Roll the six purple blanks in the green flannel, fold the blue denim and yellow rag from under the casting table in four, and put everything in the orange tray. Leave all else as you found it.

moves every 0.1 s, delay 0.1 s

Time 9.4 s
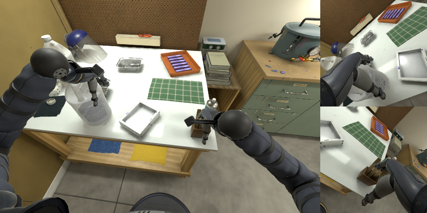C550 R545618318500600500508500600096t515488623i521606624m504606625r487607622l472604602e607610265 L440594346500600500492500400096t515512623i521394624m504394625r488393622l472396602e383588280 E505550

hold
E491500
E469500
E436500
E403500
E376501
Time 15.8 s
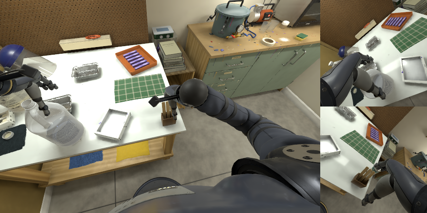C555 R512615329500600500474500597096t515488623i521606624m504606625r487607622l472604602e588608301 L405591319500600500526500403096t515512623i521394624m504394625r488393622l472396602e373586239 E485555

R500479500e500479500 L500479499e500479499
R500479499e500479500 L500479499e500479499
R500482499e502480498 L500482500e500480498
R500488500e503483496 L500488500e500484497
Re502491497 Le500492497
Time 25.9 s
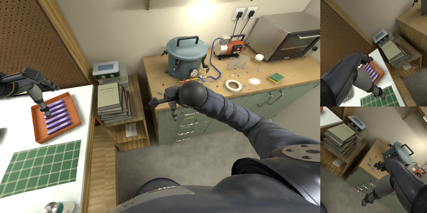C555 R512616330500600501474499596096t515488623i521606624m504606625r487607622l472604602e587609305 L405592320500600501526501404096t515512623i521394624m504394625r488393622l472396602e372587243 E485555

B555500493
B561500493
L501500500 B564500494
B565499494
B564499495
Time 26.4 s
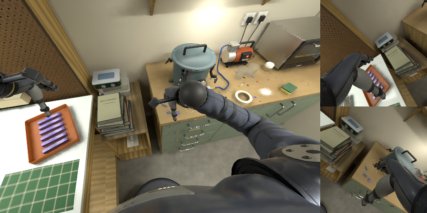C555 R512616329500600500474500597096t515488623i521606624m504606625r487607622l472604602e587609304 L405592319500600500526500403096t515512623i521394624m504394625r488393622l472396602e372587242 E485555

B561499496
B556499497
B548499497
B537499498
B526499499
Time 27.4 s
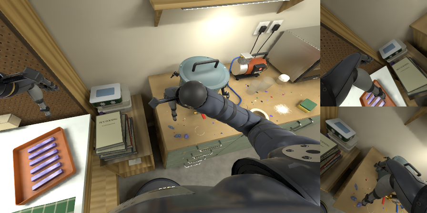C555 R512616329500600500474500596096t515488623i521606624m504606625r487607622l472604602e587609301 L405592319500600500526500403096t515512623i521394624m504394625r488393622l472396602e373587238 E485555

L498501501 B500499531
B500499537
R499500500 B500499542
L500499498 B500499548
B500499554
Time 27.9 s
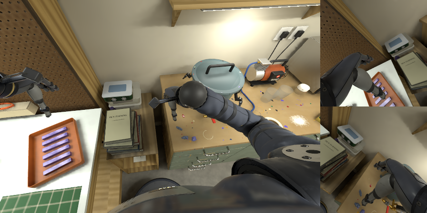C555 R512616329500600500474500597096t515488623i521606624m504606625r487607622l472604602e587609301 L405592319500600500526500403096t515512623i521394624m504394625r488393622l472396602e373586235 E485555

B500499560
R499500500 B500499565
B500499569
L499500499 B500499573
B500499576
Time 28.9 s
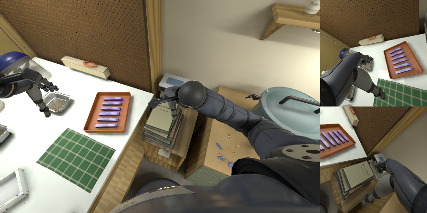C555 R512616329500600500474500596096t515488623i521606624m504606625r487607622l472604602e585609303 L404592319500600500526500403096t515512623i521394624m504394625r488393622l472396602e372586233 E485555

B500499586
B500499584
B501499583
B501498581
B501498579
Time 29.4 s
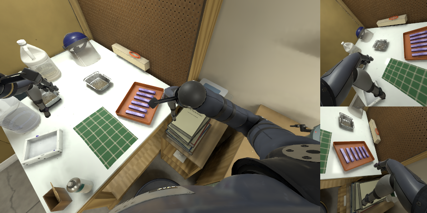C555 R512616329500600500474500597096t515488623i521606624m504606625r487607622l472604602e585609303 L404592319500600500526500403096t515512623i521394624m504394625r488393622l472396602e372586234 E485555

R501500500 B500498576
B501498572
B501498567
B501498563
L501500501 B501498557
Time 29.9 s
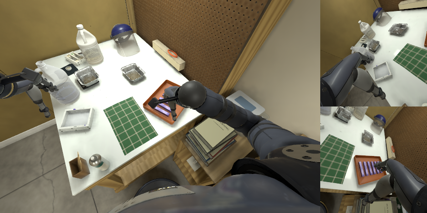C555 R512616329500600500474500597096t515488623i521606624m504606625r487607622l472604602e586609302 L404592319500600500526500403096t515512623i521394624m504394625r488393622l472396602e373586235 E485555

B501498551
R501500500 L501500501 B501498546
B501498540
L501499500 B501498532
R501500500 B501498525
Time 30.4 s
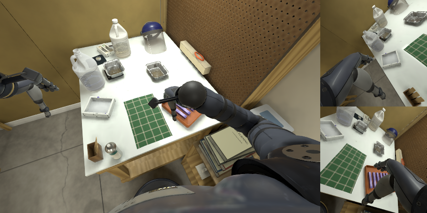C555 R512616329500600500474500597096t515488623i521606624m504606625r487607622l472604602e587609301 L405592319500600500526500403096t515512623i521394624m504394625r488393622l472396602e373587237 E485555

B501498518
L502500501 B501498511
R501500500
hold
hold
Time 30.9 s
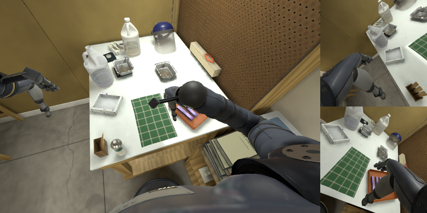C555 R512616329500600500474500597096t515488623i521606624m504606625r487607622l472604602e589609300 L405592319500600500526500403096t515512623i521394624m504394625r488393622l472396602e373587238 E485555

hold
hold
B502500500
B510500500
B523500501
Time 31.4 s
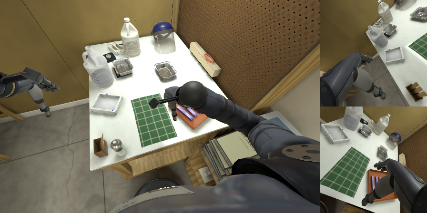C555 R512616329500600500474500597096t515488623i521606624m504606625r487607622l472604602e588609301 L405592319500600500526500403096t515512623i521394624m504394625r488393622l472396602e373587240 E485555

B531500504
B526501510
B513501510
hold
hold
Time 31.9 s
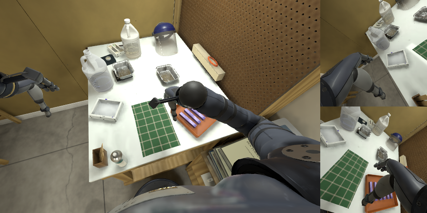C556 R513617327500600499474501597096t515488623i521606624m504606625r487607622l472604602e590608296 L405593318500600499526499403096t515512623i521394624m504394625r488393622l472396602e374586234 E485555

hold
hold
hold
hold
hold
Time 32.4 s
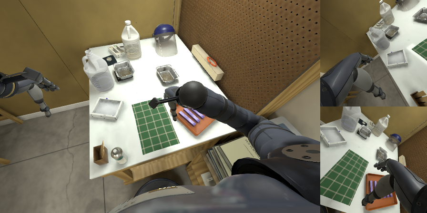C555 R512617328500600500474500597096t515488623i521606624m504606625r487607622l472604602e588609299 L405593319500600500526500403096t515512623i521394624m504394625r488393622l472396602e373587237 E485555

hold
hold
B500500500
Rt500496499i500505498m500502499r500501500
Rt498488494i500513493m500509495r500506497l500502498
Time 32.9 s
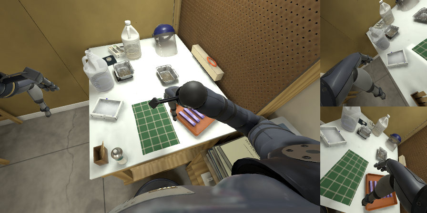C555 R512616329500600500474500597096t515487623i521606624m504607625r487607622l472604602e588609301 L405592319500600500526500403096t515512623i521394624m504394625r488393622l472396602e373587239 E485555

Rt501481488i500519488m500515490r500514492l499509494
Rt502481486i500517487m500516488r500516489l499513490
Rt502486489i500513488m500516488r500517487l497519483
Rt499493494i500508492m500511492l498514486
Rt497497497i500504496m500506495r500507493
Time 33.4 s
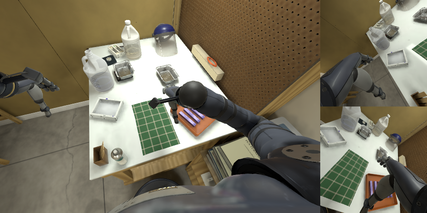C555 R512616329500600500474500597096t516464608i521628609m504628610r487628608l470622587e588609301 L405592319500600500526500403096t515512623i521394624m504394625r488393622l472396602e373587239 E485555

Rr500503497l500503496
R501501501t500501500i500499500m500499500r500501499l500501499
R504502502500503500500
R508503505500505500500m500500501r500498502l500499501
R512506509500508500500t501505503i500498502m500499501
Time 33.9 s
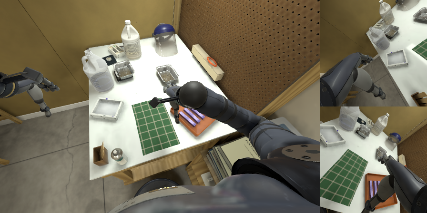C555 R514617330500600500477500597096t515465607i521628607m504629609r487630605l470624584e590609299 L405592319500600500526500403096t515512623i521394624m504394625r488393622l472396602e373587239 E485555

R515509512500511500500t500503503i500497503m500497503r500496503l501497504
R517510513500513500500t500504503i500499501m500499501r500497503
R518511514500513500500t500509506i500495502m500497501r500496504l501497504
R518513514500514500500t500502503i500496504m500496504r500497503
R518513513500514500500t500501502i500498503m500495504r500495504l501496504
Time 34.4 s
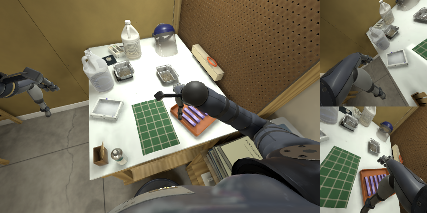C555 R523623337500600500500500600096t515473613i521624611m504626611r487625610l471620589e594609295 L405592319500600500526500403096t515512623i521394624m504394625r488393622l472396602e373587238 E485555

R517513513500514499500t500499500i500499502m500496504
R516514513500514499500t500501501i500495504m500495504r500495503l501496504
R515515512501514500500t500502501m500496503r500497502
R515515512501514500500t500502502i500495504m500495504r500496503l500496503
R515516511500514500500t500503502i500496503m500496503
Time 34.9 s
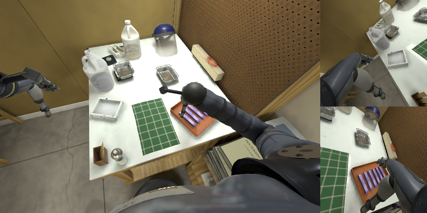C555 R531630344500600500526500596096t515473615i521619616m504619618r488619614l472615594e595611291 L405592319500600500526500403096t515512623i521394624m504394625r488393622l472396602e373587238 E485555

R515516511500514500500t500503502i500495503m500495503r500496503l500496503
R514516511500514500500t500503502r500497502l500498502e499502498
R513516510500514500500t500504502i500495503m500495503r500495503l500497503
R512516510500514499500t500504502m500497502
R512518509500514499500t500504502i500496502m500497502r500496502l500497502
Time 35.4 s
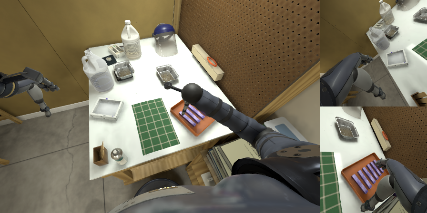C555 R539639350500600499551501586096t515479618i521612621m504612622r488613618l472611598e594613290 L405592319500600500526500403096t515512623i521394624m504394625r488393622l472396602e373587238 E485555

R512520510501513500500t500504502m500498501r500498501
R513523510501512500500t500503502
R515527511500510500500t500503501
R515530511500508500500t500508502i500497501m500498500
R514533511500508500500t500501500i500501500m500501500
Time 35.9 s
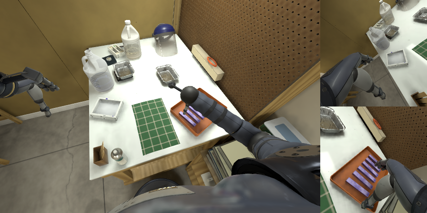C555 R546653356500600500567500574096t515485621i521609622m504610623r488611619l472608599e592616287 L405592319500600500526500403096t515512623i521394624m504394625r488393622l472396602e373587239 E485555

R512533509500508500500t500505502i500499501m500499501
R510531508500507500500t500509503i500496501m500497501e496503498
R508527506501505500500t500515504i500493502m500495501
R506521505501504500500t500495499i500502500m500501500
R504516502500503500500
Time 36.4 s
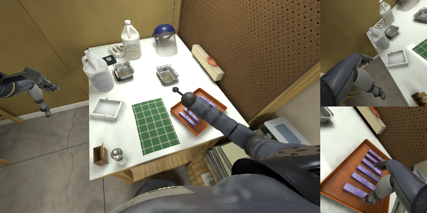C555 R551668359500600500575500566095t515496624i521605623m504607624r488611619l472608599e589618285 L405592319500600500526500403096t515512623i521394624m504394625r488393622l472396602e373587238 E485555

R502508501
Ri500500499
hold
hold
R500500500
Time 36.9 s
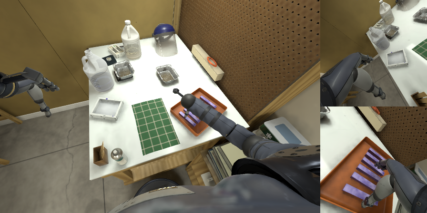C555 R551670360500600500576500565096t515484621i521609622m504610624r488611619l472608599e589619285 L405592319500600500526500403096t515512623i521394624m504394625r488393622l472396602e373587238 E485555

R500502500
R500503500
R500505500
R500506500
R500506499
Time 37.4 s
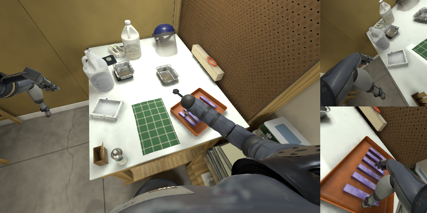C555 R551672360500600500576500565096t515484621i521610622m504610624r488611619l472608599e588619285 L405592319500600500526500403096t515512623i521394624m504394625r488393622l472396602e373587238 E485555

R500505499
R500505500
R500506500501501500500
R500506500
R500506500
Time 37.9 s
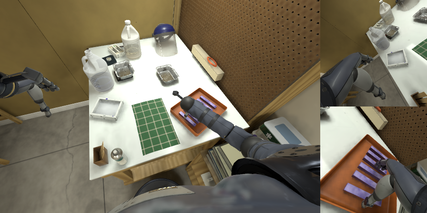C555 R551675360500600500577500564096t515484621i521610622m504610624r488611619l472608599e587620284 L405592319500600500526500403096t515512623i521394624m504394625r488393622l472396602e373587238 E485555

R500505500
R500505500
R500506500
R500506500
R500506500
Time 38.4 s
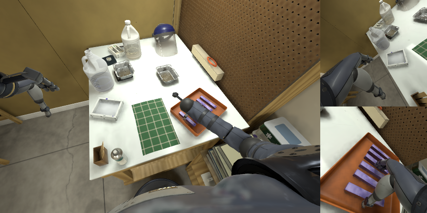C555 R551679360500600500577500564096t515484621i521610622m504610624r488611619l472608599e586621283 L405592319500600500526500403096t515512623i521394624m504394625r488393622l472396602e373587238 E485555

R500505500
R500505500
R500506500
R500505500
R500504500
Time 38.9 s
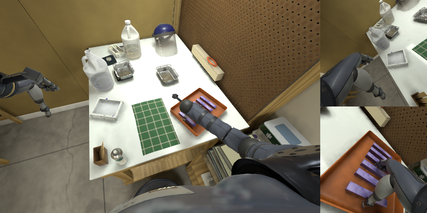C555 R551682360500600500577500564096t515484621i521610622m504610624r488611619l472608599e586621283 L405592319500600500526500403096t515512623i521394624m504394625r488393622l472396602e373587238 E485555

R501502500500500499500
hold
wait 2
R500499500t500504502i500497502m500496502r500496502l500496503
Rt500506502m500494501l500495503
R500498500t500506502i500496502m500494501r500495502
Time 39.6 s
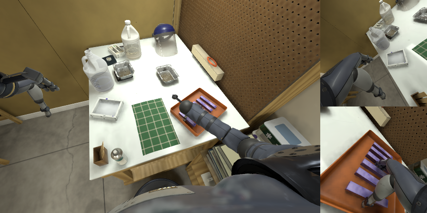C555 R551682360501600500577499564096t515485622i521609623m504608625r488609620l472607600e585621283 L405592319500600500526500403096t515512623i521394624m504394625r488393622l472396602e373587238 E485555

Rt500506502i500496502m500495501r500496501l500497502
R500499500t500503501m500496500r500495500
R500499500i500497501m500497500r500496500
Rt500501500i500497501l500498501
Rt500503501l500498501
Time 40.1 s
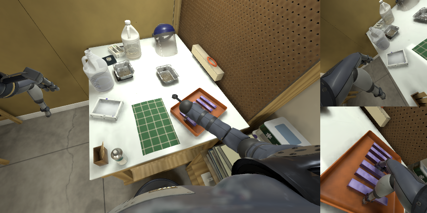C555 R551681360501600500577499564095t515492624i521603625m504601625r488602621l472602603e585621283 L405592319500600500526500403096t515512623i521394624m504394625r488393622l472396602e373587238 E485555

Rt500504500i500495500m500497500r500497500l500498501
R500499500t500506501i500496501m500498500l500497501
Rt500513502i500493501m500496500
Rt501522502i500489502m500493501
Rt500500499i500498499m500497500r500497500l500505498
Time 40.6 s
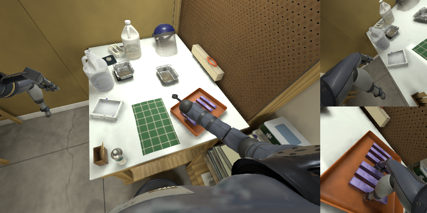C555 R551681360501600500577499564076t515505626i521595627m504597625r488599621l472598605e585621283 L405592319500600500526500403096t515512623i521394624m504394625r488393622l472396602e373587238 E485555

Rt500494499i500503499l500499501
R500499500t500498499i500501499m500498500l501497502
Rt500494499i500501499m500501500
hold
Rt500497499i500499500m500499500r500497500l500498501
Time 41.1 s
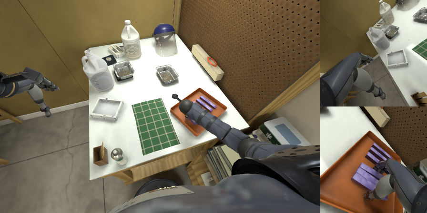C555 R551681360501600500577499564079t515500625i521595625m504595625r488596621l472597606e585621283 L405592319500600500526500403096t515512623i521394624m504394625r488393622l472396602e373587238 E485555

Rt500503500l500498501
R500499500t500501500
Rt500506500i500495500m500498500
Rt500499500i500501500m499500500
Rt500506500i500498500m500498500r500497500l500498501
Rt500513500i500494500m500495500
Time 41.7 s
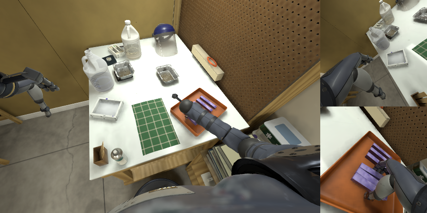C555 R551681360501600500577499564074t515503625i521592626m504593625r488594621l472595607e585621283 L405592319500600500526500403096t515512623i521394624m504394625r488393622l472396602e373587238 E485555

Rt501522499i500488500m500493500l500498501
Rt500496500i501500500m500499500
Rt500489499i500504500
Rt500486499i500504500
Rt500494499
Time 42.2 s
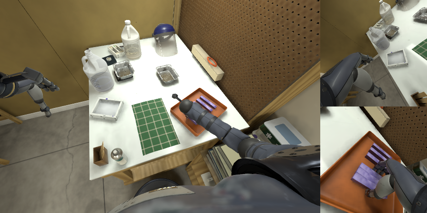C555 R551681360501600500577499564068t515506625i521589626m504590625r488591621l472592608e585621283 L405592319500600500526500403096t515512623i521394624m504394625r488393622l472396602e373587238 E485555

Rt500499500
Rt500504500i500497500m500498500r500497500l500498501
Rt500507501i500499500
Rt500503500i500499500
R500499500t500506500i500499500m500498500
Rt500511500i500495500m500497500r499497500l500497500
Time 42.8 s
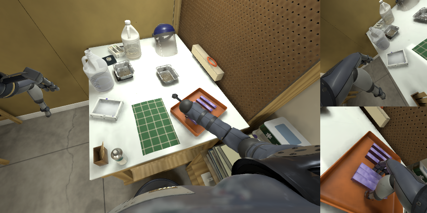C555 R551681360501600500577499564066t515507625i521589626m504588625r488588621l472591609e585621283 L405592319500600500526500403096t515512623i521394624m504394625r488393622l472396602e373587238 E485555

Rt500501500i500497500m500497500
Rt500501500i500501500m500499500l500498500
Rt500495500i500498500m500498500r500499500
Rt500499500i500497500m500496500r500497500l500497500
Rt500501500
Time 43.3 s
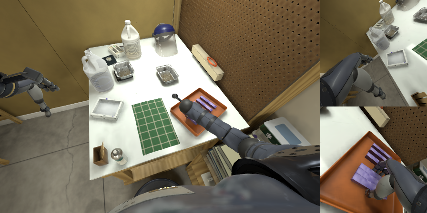C555 R551680360501600500577499564060t515510625i521585626m504585625r487585621l473587609e586621283 L405592319500600500526500403096t515512623i521394624m504394625r488393622l472396602e373587238 E485555

Rt500500499i500501500m500500499l500498500
Rt500506500i500499500m500500499r500497500l500498500
Rt501514499i500495500m500498500
Rt501522497i500490499m500495499
Rt501516498i500493499m500495500
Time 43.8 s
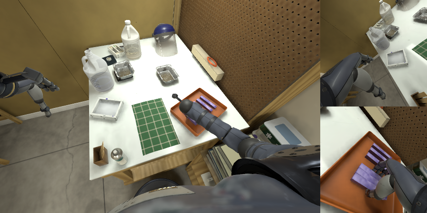C555 R551680360501600500576499564055t516513624i521584626m504584625r487583622l473583609e586621283 L405592319500600500526500403096t515512623i521394624m504394625r488393622l472396602e373587238 E485555

Rt500517497i500491499m500495499r501496500
Rt500519497i500490499m500494499
Rt500522496i500486499m500491499l500497500
Rt500523496l500496500
hold
hold
hold
hold
hold
hold
hold
hold
Rm501492499
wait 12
Rt499523496
hold
hold
hold
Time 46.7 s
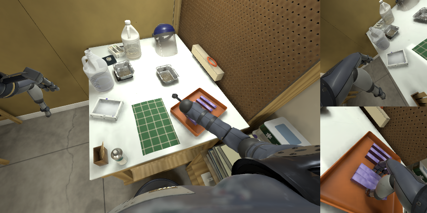C555 R551680360501600500576499564054t516513624i521583625m504583625r488582622l473579609e585621283 L405592319500600500526500403096t515512623i521394624m504394625r488393622l472396602e373587238 E485555

Rt500523496
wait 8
Ri500488499
hold
hold
Ri499488499
hold
hold
Rt501523496
Rr500496500
hold
hold
hold
hold
hold
Rm500491498
hold
hold
Rr500496499
Rt500524496m500492499
hold
hold
hold
hold
hold
hold
Rt500513499i500493500m500495500r500498500
Rt500501500i500499500m500499500r500499500
Rt500499500i500501500m500501500r500501500l500502500
Rt500498500i500503500m500503500r500503500l500503500
Rt500497500i500504500m500504500r500504500l500504500
Rt500498500l500503500
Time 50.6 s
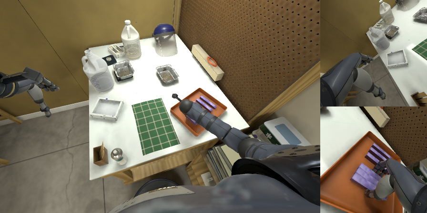C555 R551680360501600500577499564060t516510625i521586626m504585625r487585621l472582609e586621283 L405592319500600500526500403096t515512623i521394624m504394625r488393622l472396602e373587238 E485555

Rt500498500i500501500m500501500l500503500
Rt499498500i500499500m500499500l501503500
hold
R500502499
R500503499i500499500l500501500
R500504500
hold
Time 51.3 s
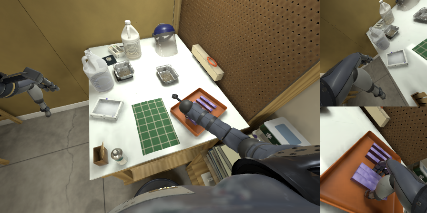C555 R551681360501600500577499564063t515508625i521586625m504586625r487586621l473587609e585621283 L405592319500600500526500403096t515512623i521394624m504394625r488393622l472396602e373587238 E485555

R500501500l499501500
Rt500503500i500497500m500497500r500496500l499496500
Rt500509500i500495500m500495500r500495500l500495500
Rt500504500m500495500r500495500l500495500
Rt500499500i501500500m500495500r500495500l500496500
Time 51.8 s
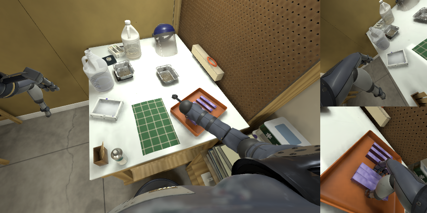C555 R551682360501600500577499564057t515511625i521583626m504583625r487582621l473582609e585621283 L405592319500600500526500403096t515512623i521394624m504394625r488393622l472396602e373587238 E485555

Rt500504500i500498500m500499500
Rt501515498i500493499m500498499
Rt501526496i499488499m500496499r501498500
Rt501528495i500487499m500494499
Rt501527495i500485498m501491499r501497500l500498500
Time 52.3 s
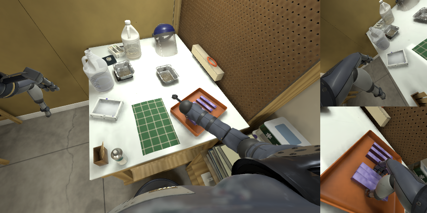C555 R551682360501600500577499564054t516513624i521583625m504582625r488581622l472579609e585621283 L405592319500600500526500403096t515512623i521394624m504394625r488393622l472396602e373587238 E485555

Rt500527495i500484498
hold
hold
hold
hold
hold
hold
hold
hold
hold
hold
hold
hold
hold
hold
hold
Rt500527495
hold
hold
hold
hold
hold
hold
hold
hold
Rr500496499
hold
hold
Rr500497500
hold
hold
hold
Rt500527495
hold
hold
hold
Rm500491498
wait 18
Rt500527495
hold
hold
hold
hold
hold
Rr500496499
hold
hold
hold
hold
hold
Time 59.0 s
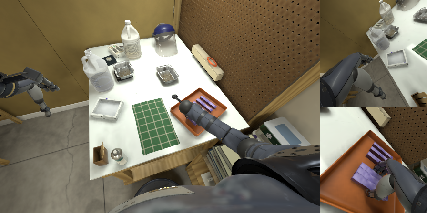C555 R551682360501600500577499564054t515512624i521582625m504581625r487581621l472578609e585621283 L405592319500600500526500403096t515512623i521394624m504394625r488393622l472396602e373587238 E485555

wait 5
R500495500
R501490500
R501484500e507495504
R500479500
R497477499500497501500
R493478497500493500500
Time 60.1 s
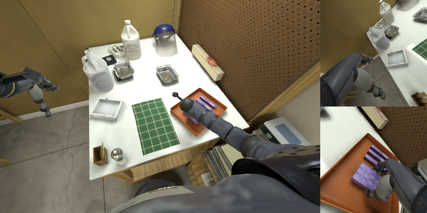C555 R551674360500600501576499565054t515512624i521582625m504581625r487581621l472578609e588619284 L405592319500600500526500403096t515512623i521394624m504394625r488393622l472396602e373587238 E485555

R487481495499491500500
R481483494499491500500
R477487493500491500500
R476491492500490501500
R478495492500489501500
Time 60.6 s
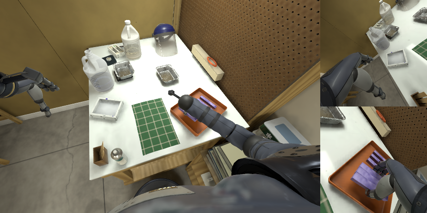C555 R542666357500600500565500576054t515512624i521582625m504581625r487581621l472578609e588619285 L405592319500600500526500403096t515512623i521394624m504394625r488393622l472396602e373587238 E485555

R481498493500489500500
R483500494500489500500
R483499495500489500500e501498503
R482500494500489500500e500498504
R481500494500489500500
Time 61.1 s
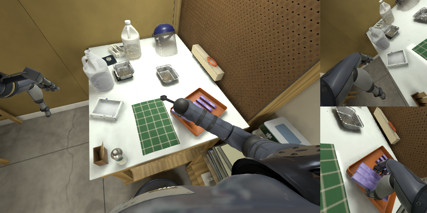C555 R532665353500600500548500588054t515512624i521582625m504581625r487581621l472578609e588619286 L405592319500600500526500403096t515512623i521394624m504394625r488393622l472396602e373587238 E485555

R481500493500489501500
R481500493500489501500
R481500493500489500500
R481500494500489500500
R481501494500489500500
